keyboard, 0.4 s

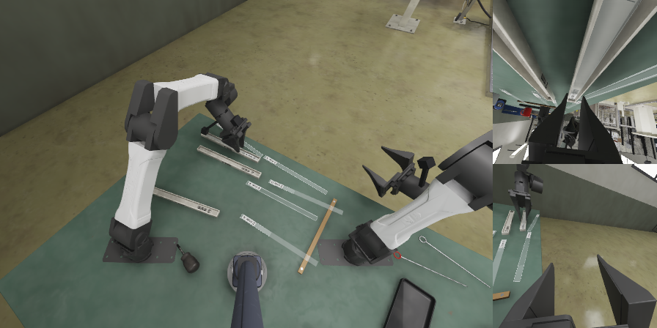R 379 503 375, -53 21 82, 69 -44 57, 75. L -27 608 504, 57 74 -36, 53 0 85, 24. Camera 1435, 0 82 58, 100 0 0

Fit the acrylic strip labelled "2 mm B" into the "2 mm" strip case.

L> f1 z7
